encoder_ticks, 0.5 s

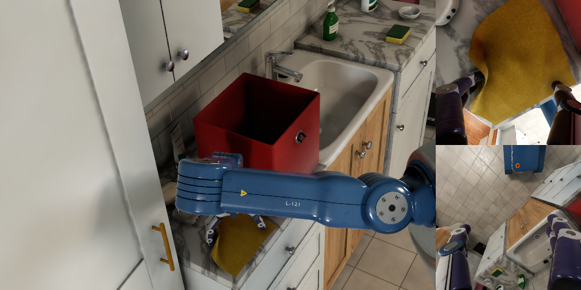R joints 161 0 85 0 -75 -90, 546 -225 382, 0 0 -100, 0 100 0, 126, tips 0 -75 146, 12 74 147, -12 74 147. L joints 148 74 110 -89 -54 116, 414 464 16, 0 2 -100, 4 -100 -2, 118, tips 0 82 141, 12 -46 146, -12 -61 146. Torso joints 777. Camera -574 575 1126, 77 -8 -63, -18 -98 -10
3878,2048,3013,2048,1193,1024,126,0,-75,146,12,74,147,-12,74,147,3734,2889,3294,1041,1430,3372,118,0,82,141,12,-46,146,-12,-61,146,777

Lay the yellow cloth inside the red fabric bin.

3876,2046,3010,2049,1192,1024,126,0,-75,146,12,74,147,-12,74,147,3724,2883,3288,1057,1440,3360,91,0,62,145,12,-36,146,-12,-53,146,777
